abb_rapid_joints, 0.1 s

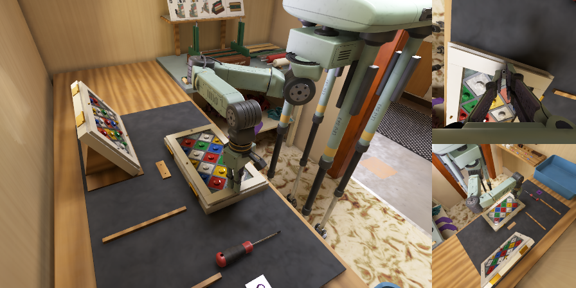R joints 37 95 -83 125 -82 92 -21, 580 169 68, 0 1 -100, 95 32 1, 7. Torso joints 617. Base. Camera 887 592 622, -38 -69 -61, -89 46 3
MoveAbsJ [37.4,95.4,-83.2,124.9,-81.9,92.2,-20.8], vmax, fine, tool0;
g_MoveTo 7.3;
Set_torso [617.2];
Set_base [0.0,0.0,0.0];

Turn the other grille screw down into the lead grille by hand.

MoveAbsJ [37.9,97.4,-84.2,125.2,-80.5,90.3,8.5], vmax, fine, tool0;
g_MoveTo 0.0;
Set_base [-0.1,-0.1,0.0];
